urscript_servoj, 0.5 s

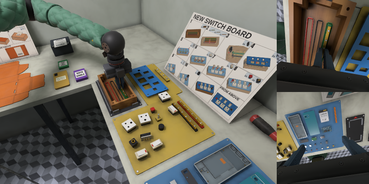R joints 92 60 -83 113 -86 97 -126, 703 -314 234, 0 0 -100, 0 -100 0, 110. L joints 81 66 -95 126 -101 81 -29, 598 308 27, 0 0 -100, 100 -1 0, 6. Torso joints 616. Base. Camera 459 -242 489, 28 69 -67, 90 -42 -6
servoj([1.6127, 1.0459, -1.4537, 1.9808, -1.4945, 1.6993, -2.1999]) # right
rq_move(0) # right
servoj([1.4150, 1.1535, -1.6560, 2.2031, -1.7635, 1.4193, -0.5124]) # left
rq_move(241) # left
set_torso([0.616])
set_base([0.000, 0.000, 0.0000])

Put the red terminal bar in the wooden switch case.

servoj([1.4197, 1.1545, -1.6502, 2.2036, -1.7550, 1.4265, -0.5057]) # left
rq_move(206) # left
set_base([0.000, 0.000, 0.0005])
